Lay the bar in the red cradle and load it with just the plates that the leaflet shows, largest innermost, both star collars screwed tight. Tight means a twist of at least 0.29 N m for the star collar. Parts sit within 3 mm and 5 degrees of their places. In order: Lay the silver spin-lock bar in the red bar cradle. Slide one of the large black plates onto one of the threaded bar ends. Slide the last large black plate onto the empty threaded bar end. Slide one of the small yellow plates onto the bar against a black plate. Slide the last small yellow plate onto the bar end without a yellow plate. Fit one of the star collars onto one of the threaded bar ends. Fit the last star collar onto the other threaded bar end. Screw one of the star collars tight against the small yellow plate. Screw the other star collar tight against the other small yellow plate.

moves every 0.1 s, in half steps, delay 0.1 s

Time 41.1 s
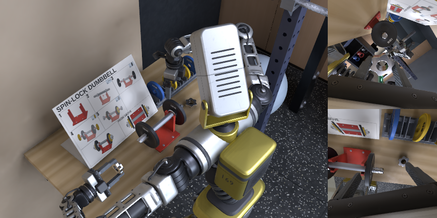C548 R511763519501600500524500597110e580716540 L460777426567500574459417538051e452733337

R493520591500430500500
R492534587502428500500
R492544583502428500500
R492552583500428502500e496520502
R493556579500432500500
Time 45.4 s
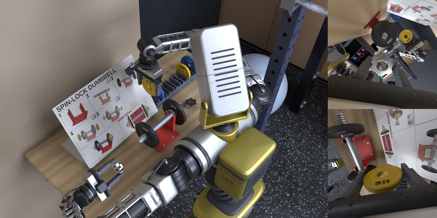C548 R485758505501600500426501567090e553713532 L460777426567500574459417538051e453733337

R428498418
R432504418e426494437
R436510416e434496434
R448522413
R463540409
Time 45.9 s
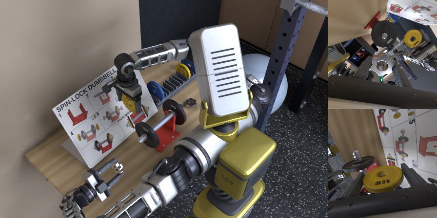C548 R465760479501600500426501567090e529712512 L460777426567500574459417538051e452732337

R484558411
R506572417
R527580427
R541580440
R542568456
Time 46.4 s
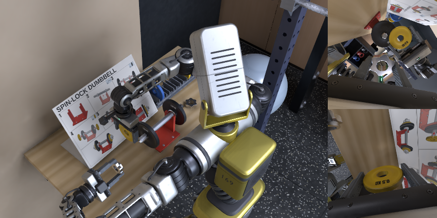C548 R466778460500600500426500567090e522719505 L460777426567500574459417538051e452733337

R533548471
R519526484
R507508493
hold
hold
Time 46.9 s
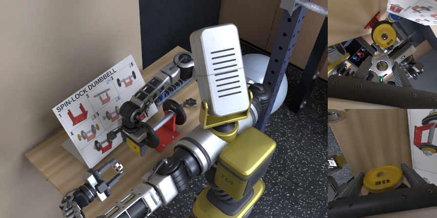C548 R472788454500600500426500567090e522724506 L460777426567500574459417538051e452733337

hold
R507496507500502500500
R513496515
R518496518
R518496518
R524496524
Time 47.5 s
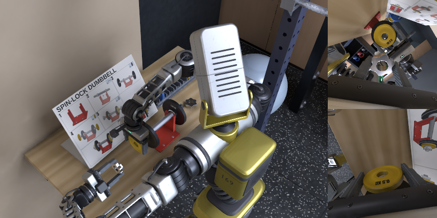C548 R474788457500600500427500568090e524723509 L460777426567500574459417538051e452733337

R529496529
R529498531
R525498526
R515496515
hold
